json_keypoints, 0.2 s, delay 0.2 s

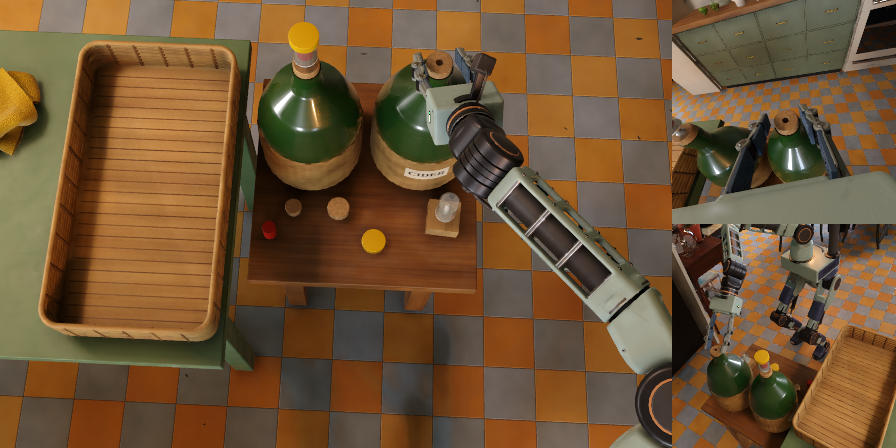R 779 238 358, 76 32 -57, 39 -92 1, 53. Camera 169 233 1432, 28 8 -96, 27 -96 0
{"arm": {"points": [688.6, 199.6, 426.5, 765.1, 271.3, 357.7, 793.7, 204.6, 358.3]}}

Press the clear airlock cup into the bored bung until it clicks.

{"arm": {"points": [685.7, 198.2, 430.9, 761.4, 272.4, 362.3, 792.0, 200.5, 362.9]}}
